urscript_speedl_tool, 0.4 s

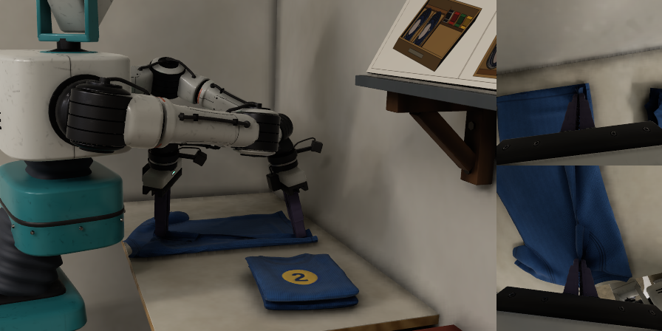R -198 458 1384, -6 98 20, -24 18 -95, 4. L 130 464 1400, 24 97 8, 30 0 -95, 3. Base. Camera 489, 0 21 98, 100 -2 0

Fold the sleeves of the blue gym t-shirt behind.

speedl(in_tool([0.003, 0.003, -0.012, 0.00, 0.00, 0.00]), a=5) # right
rq_move(253) # right
speedl(in_tool([0.002, 0.001, -0.003, 0.00, 0.00, 0.00]), a=5) # left
rq_move(255) # left
set_base([0.000, 0.000, 0.000])
